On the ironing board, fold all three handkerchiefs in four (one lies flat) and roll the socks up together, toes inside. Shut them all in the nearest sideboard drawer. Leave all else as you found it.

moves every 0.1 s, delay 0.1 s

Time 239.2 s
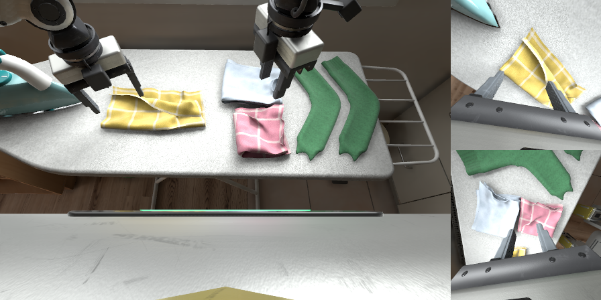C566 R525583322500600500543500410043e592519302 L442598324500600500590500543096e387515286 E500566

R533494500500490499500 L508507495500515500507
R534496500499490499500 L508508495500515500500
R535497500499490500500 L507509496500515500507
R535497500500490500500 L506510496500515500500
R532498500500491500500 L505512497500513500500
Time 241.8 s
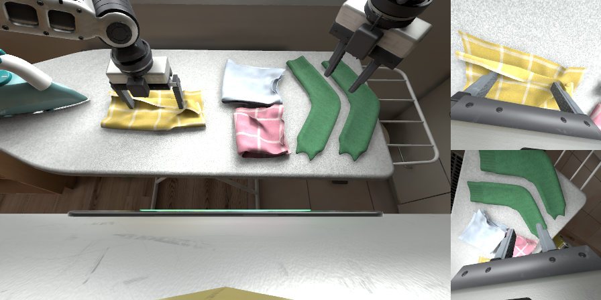C566 R556580322500600500570500428043e615519281 L459609330500600500600500499110e402520300 E500566

L509500508
L508500509
L508500510
L507499511
L506500511
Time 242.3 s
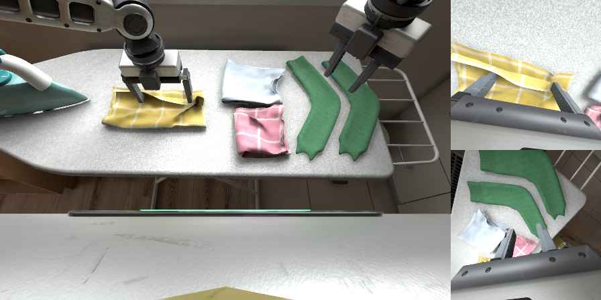C566 R556580322500600500570500428043e615519281 L464609334500600500600500499110e407521303 E500566

L505500511
L505500511
L503500510e508498504
L502500508
L501499505
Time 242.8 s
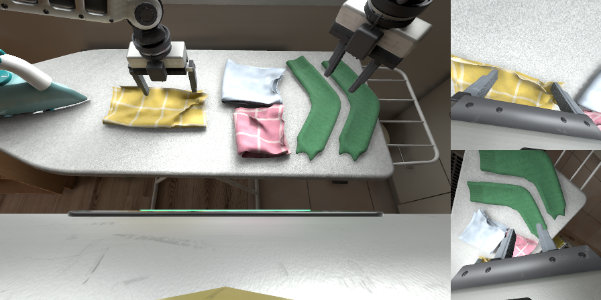C566 R556580322500600500570500428043e615519281 L466609339500600500600500499110e411522305 E500566

L500500502
hold
hold
L500497500500500500497
L499493500
L496487500500500500497
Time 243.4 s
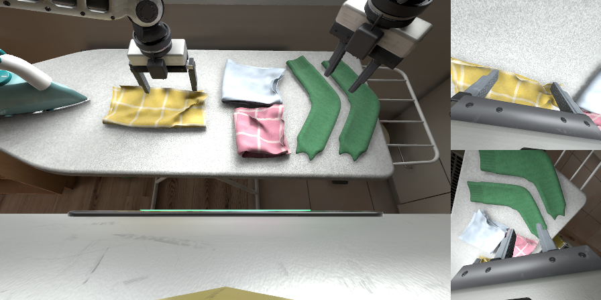C566 R556580322500600500570500428043e615519281 L466609341500600500600500499107e412522306 E500566

L493483499500500500492
L491484498
L488489497500500500488
L484493496
L480495494500500500488
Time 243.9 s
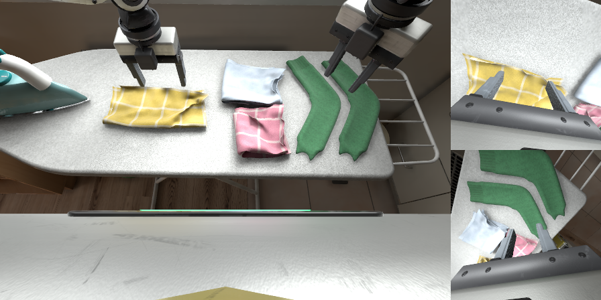C566 R556580322500600500569500428043e615519281 L462602340500600500600500499087e407518303 E500566

L477497492
L475497491500500500489
L474498491e480495484
L474498490500500501488
L475499489
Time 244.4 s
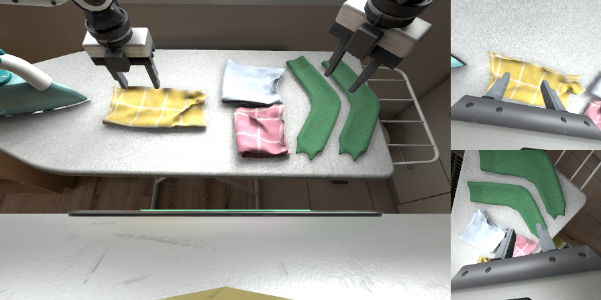C566 R556580322500600500570500428043e615519281 L450600336500600500600500499064e397516296 E500566

L475500489499500500491
L477502490
L479505491500500500493
L482508492
L486511492
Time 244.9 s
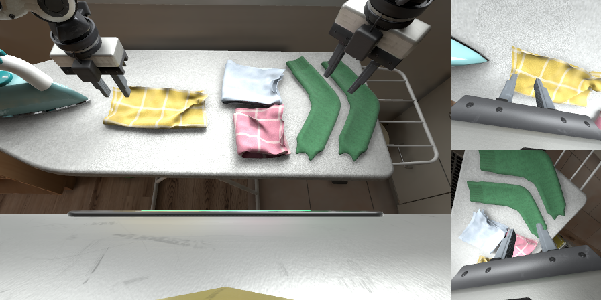C566 R556581322500600500569500428043e615519281 L437601331500600500600500499036e388517287 E500566

L490509495
L494505497
L497502498
L499501499500500500497
L500501500500500500497
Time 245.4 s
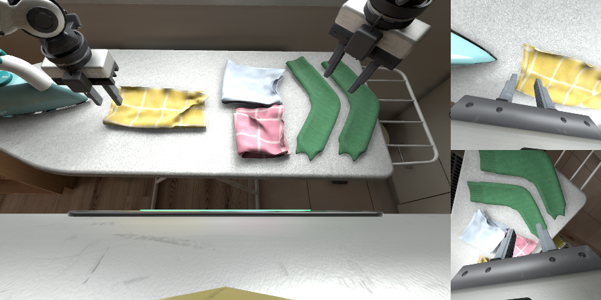C566 R556581322500600500569500428043e615519281 L432604328500600500600500499036e385519283 E500566

hold
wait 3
L500500501
L501501502
L501503502
L501504502500500500503
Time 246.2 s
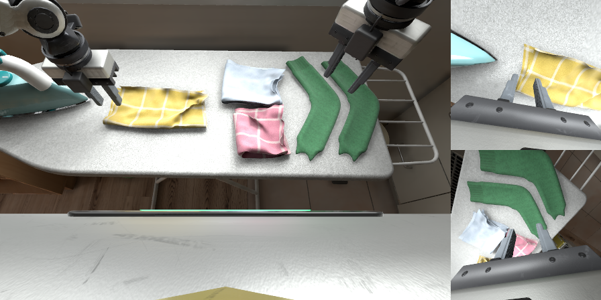C566 R556581322500600500570500428043e615519281 L432605329500600500600500499033e385519284 E500566

L502504503
L502504503
L501505502
L500505501
L500505501
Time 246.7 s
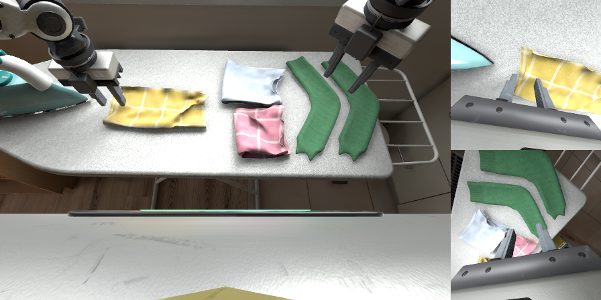C566 R556581322500600500570500428043e615519281 L433607330500600500600500499036e386520285 E500566

L500505500e502498502
Re501498499 L500506500
L500505500
L500505500
L500506500
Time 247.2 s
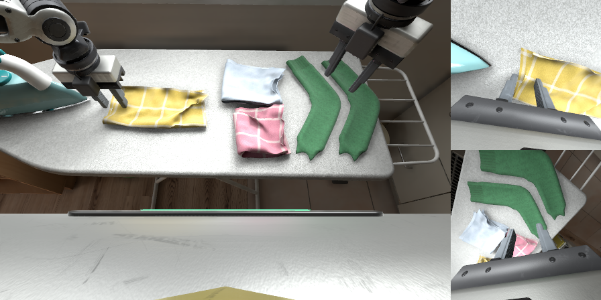C566 R556580322500600500570500428043e615518281 L433610330500600500600500499036e387520287 E500566

L500505500
L500500500
hold
hold
hold
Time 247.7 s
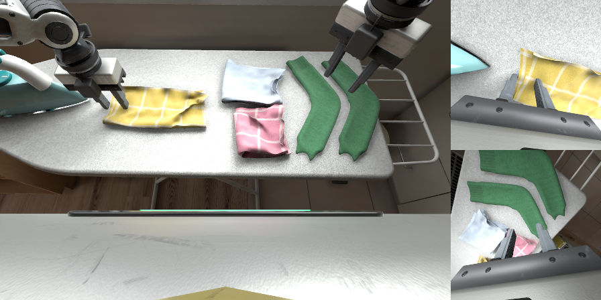C566 R556581322500600500569500428043e615519281 L433611330500600500600500499036e387520287 E500566

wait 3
L500501500
L500502500
L500503500
L500503500500499500496
hold
L499503500500500500497
L499503500500500500490
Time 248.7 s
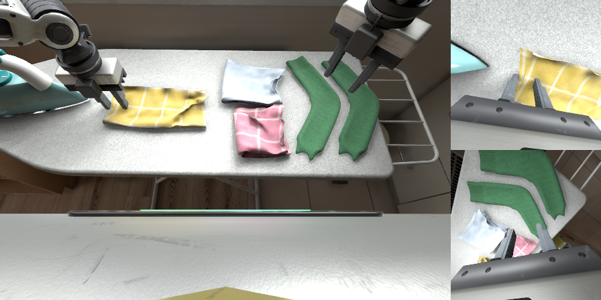C566 R556580322500600500570500428043e615519281 L433611330500600500600500500032e387520287 E500566

L498503500500500501497
L499503499
L500503499
L502503499500500500496
L502504499500500500492
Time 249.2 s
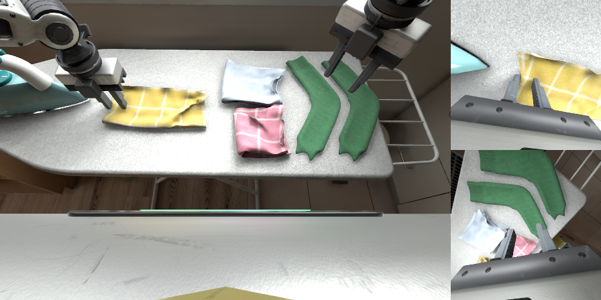C566 R556580322500600500569500428043e615519281 L433611330500600501600500499026e387520287 E500566

L502503499
L502503499499500500496
hold
L502504499499500501496
L503504499
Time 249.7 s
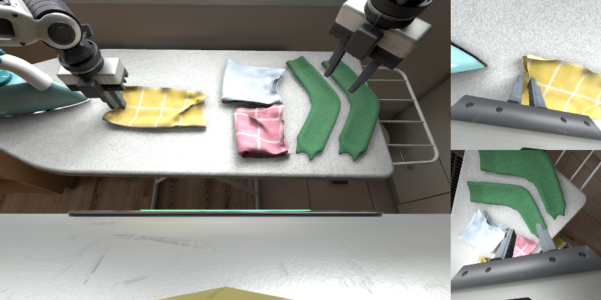C566 R556580322500600500569500428043e615519281 L434611330500600500600500499014e388520287 E500566

L503503499500500500497
hold
L503504499
hold
L504503499
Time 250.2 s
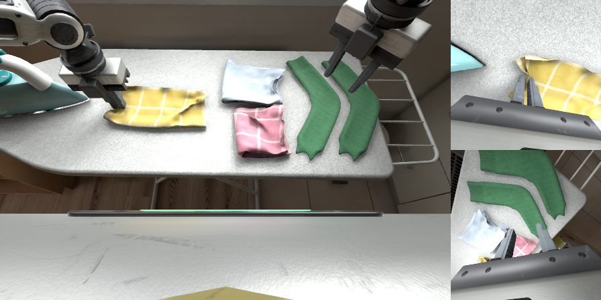C566 R556580322500600500569500428043e615519281 L435611330500600501600500499007e388520288 E500566

hold
L503503500
L503503500
hold
L501503499
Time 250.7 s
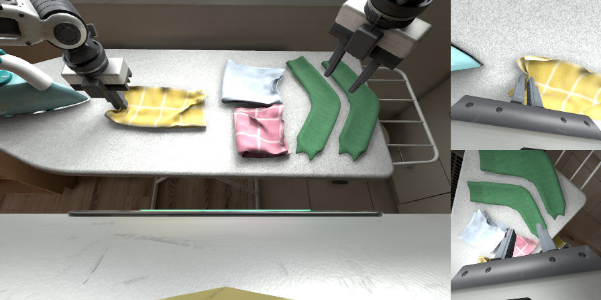C566 R556580322500600500569500428043e615519281 L436611330500600500600501499007e389520289 E500566

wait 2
L501501499
L501499499
L502496499
L502492499500500500495
L502489499
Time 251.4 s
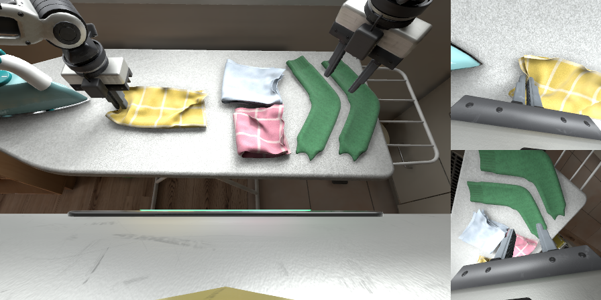C566 R556580322500600500570500428043e615519281 L437610330500600500600500499005e389520288 E500566

L503488500
L505488500
L506488500
L507489499
L508490499
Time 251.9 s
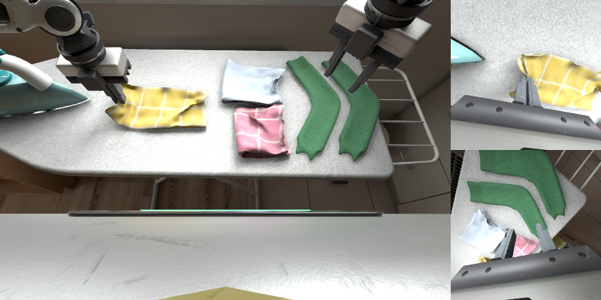C566 R556580322500600500569500428043e615519281 L439604329500600500600500499002e389518288 E500566

L509491500499500499500
L508492500
L506495500
L504497500
hold
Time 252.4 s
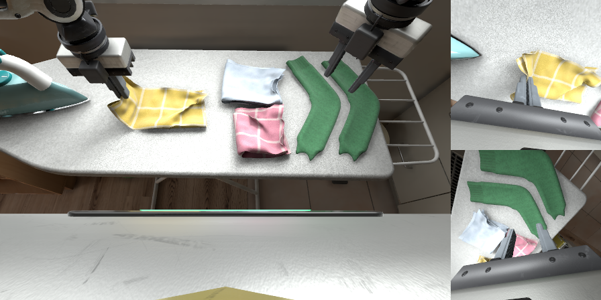C566 R556580322500600500569500428043e615519281 L443599329500600499600500499002e390516289 E500566

hold
hold
L501499500
L503496500
L506492500500500501500
L508490500501500502500
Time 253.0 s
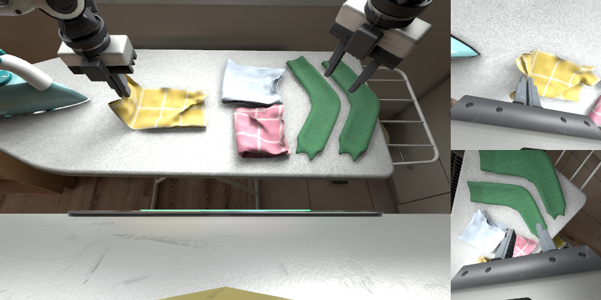C566 R556580322500600500570500428043e615519281 L444598329500600499600500499002e390516289 E500566

L511488500e508490506
L513488500500501502500
L514490500
L514493500500500502500
L515495500500500504500
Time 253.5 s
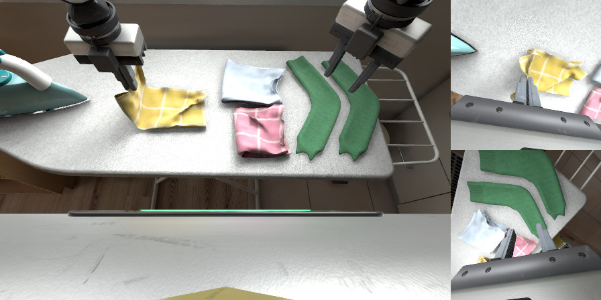C566 R556580322500600500569500428043e615519281 L450592329497600500600503498002e394512293 E500566

L517496499500500507500
L518497499500500508500
L518498499500500508500
L517500499500500508500
L516503499500500509500
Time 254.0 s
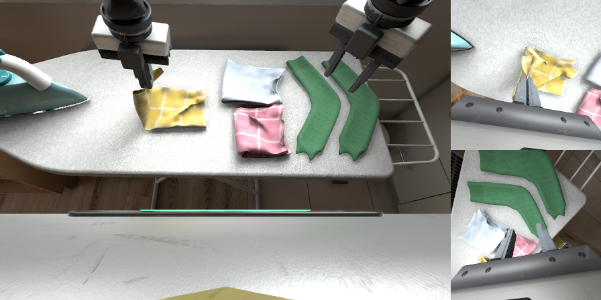C566 R556580322500600500569500428043e615518281 L460590329484599500599516499002e406509301 E500566

L515506499500500509500
L514509499500500510500
L513512499500500510500
L514513499500500510500
L514513499500500510500e535506510
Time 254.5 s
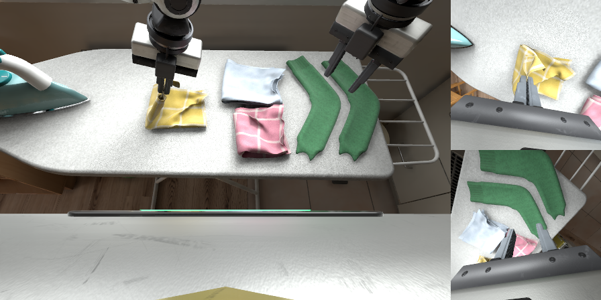C566 R556580322500600500570500428043e615518281 L467595328467594500594533499002e422510308 E500566

L514512499500500510500
L514512499500500510500
L513511499500500510500
L512509499501500510500
L510508499501501508500
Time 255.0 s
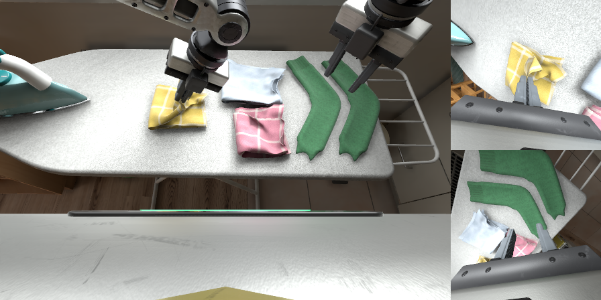C566 R556580322500600500570500428043e615518281 L475601328449586500586551499002e441515312 E500566

L508506500500501506500
L505504500500500504500
hold
hold
hold
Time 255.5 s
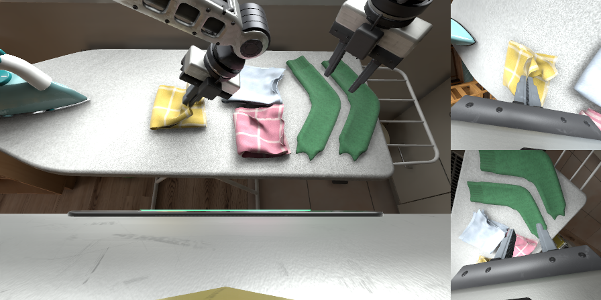C566 R556580322500600500570500428043e615518281 L478603327442582501582558499002e450519313 E500566

L501500500
L502501500500500501500
L504502499500500503500
L506503499500500504500
L507504498500500505500
L507504498500500505500
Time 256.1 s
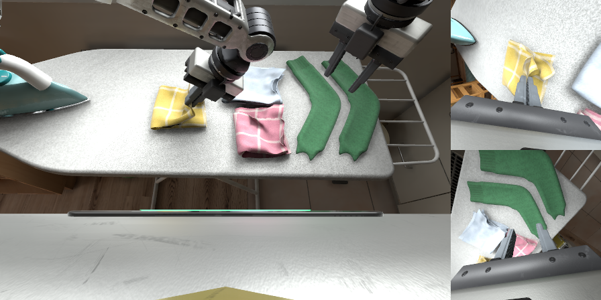C566 R556580322500600500569500428043e615518281 L479604327440580501580560499002e453521312 E500566

L507504498500500504500
L507503499500500504500
L505502499
L503501499500500502500
hold
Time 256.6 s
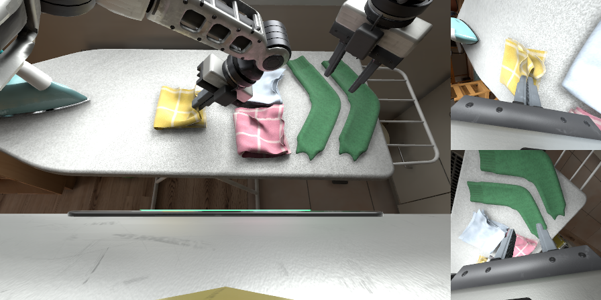C566 R556580322500600500569500428043e615518281 L483606326434575501575566499002e461525311 E500566

hold
hold
hold
L500500501500499500510
L500500501500499500504
L500500500499500500503
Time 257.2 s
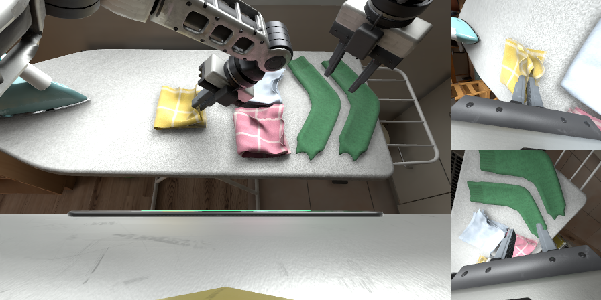C566 R556580322500600500570500428043e615518281 L483606326433574501574567500007e461525311 E500566

L501500499
L501500500500500500500
hold
L500500500500500500510
L501499500
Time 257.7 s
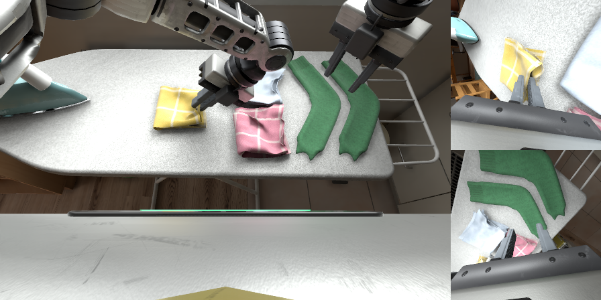C566 R556580322500600500570500428043e615518281 L483606326433574500574567499020e462525311 E500566

L502499500500500500509
L502498500500500499500
L506494500500500496500
L511488500500500492500
L512485500500500489504e488483502
